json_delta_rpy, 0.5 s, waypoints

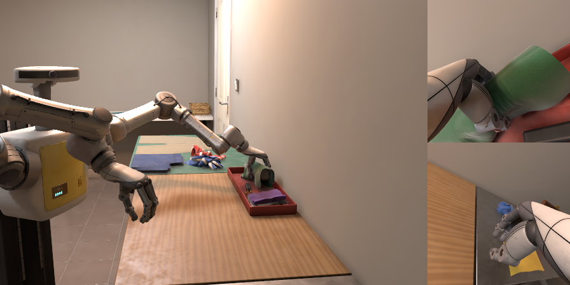R 536 -231 183, 17 0 -99, 99 0 17, 22, tips 15 32 134, 25 69 135, 7 70 135, -12 70 132. L 671 643 52, 12 7 -99, -85 -51 -14, 42, tips 12 -12 133, 25 -70 136, 7 -70 136, -12 -74 132. Base. Camera 997 -1060 571, -30 93 -21, 95 31 1

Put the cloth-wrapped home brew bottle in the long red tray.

{"right": {"position": {"x": -0.3, "y": -0.3, "z": 0.1}, "rotation": {"roll": 0.1, "pitch": 0.0, "yaw": 0.0}, "thumb": {"thumb_x": -0.4, "thumb_y": -0.3, "thumb_z": 0.1}, "index": {"index_x": 0.1, "index_y": 0.2, "index_z": -0.2}, "ring": {"ring_x": 0.0, "ring_y": 0.1, "ring_z": 0.0}}, "left": {"position": {"x": -1.7, "y": -0.1, "z": -8.9}, "rotation": {"roll": -0.3, "pitch": 0.5, "yaw": 0.0}, "grip": 0.26, "thumb": {"thumb_x": 3.0, "thumb_y": -35.0, "thumb_z": -6.0}, "index": {"index_x": -2.3, "index_y": 21.9, "index_z": -7.2}, "middle": {"middle_x": -0.7, "middle_y": 11.9, "middle_z": -4.9}, "ring": {"ring_x": 0.1, "ring_y": 5.3, "ring_z": -1.6}}, "base": {"forward": -0.1, "left": -0.1, "turn_left": 0.0}}
